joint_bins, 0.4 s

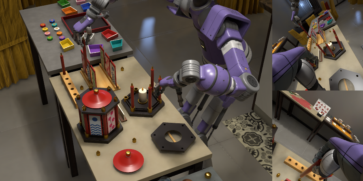R joints 139 37 -111 89 79 -61 56, 629 -150 262, 1 0 -100, 100 1 1, 8, tips 15 34 124, 24 56 126, 6 57 125, -10 42 56. L joints 51 67 2 100 104 -99 -48, 415 364 223, 0 0 -100, -36 93 0, 96, tips 15 12 123, 21 -106 124, 4 -106 125, -13 -107 122. Torso joints 446. Base. Camera 1036 1502 1270, -30 -73 -61, -92 39 -2

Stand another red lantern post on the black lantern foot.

141 124 135 185 115 102 187 0 128 128 128 128 128 128 128 128 128 128 128 128 128 128 128 128 128 128 128 255 128 128 128 128 128 128 128 128 128 128 128 128 128 128 128 128
